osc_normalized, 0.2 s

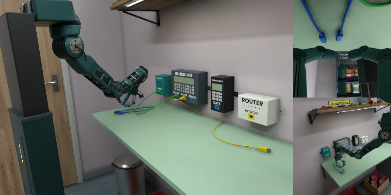R 458 181 63, -66 9 -75, -51 -79 35, 26, tips 0 -21 136, 18 11 136, -19 11 137. Base. Camera -344 -996 420, 64 74 -22, 75 -66 -6

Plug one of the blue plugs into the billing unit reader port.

[-0.030, 0.025, -0.025, 0.029, 0.000, -0.019, 0.65, 0.000, 0.000, 0.000, 0.000, 0.000, 0.000, 0.000, 0.000, 0.000, 0.000, 0.000, 0.000]
